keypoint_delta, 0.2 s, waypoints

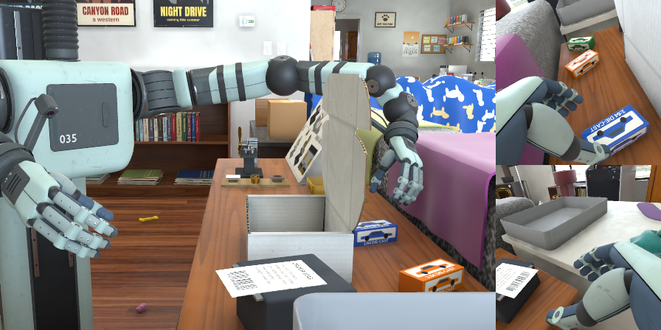R -161 171 537, 79 56 23, 28 0 -96, 60, tips 13 3 105, 18 76 106, 3 75 105, -10 76 102. L 262 226 914, -46 87 -17, -35 0 94, 60, tips 13 -3 105, 18 -76 106, 3 -75 105, -10 -76 102. Base. Camera 1018, 0 19 98, 100 0 0

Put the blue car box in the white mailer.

R500500500499500505502500496t500500500i500499500m500501500r500500500 L488520492498501505501501497t500500500i500501500m500499500r500500500 B500500500
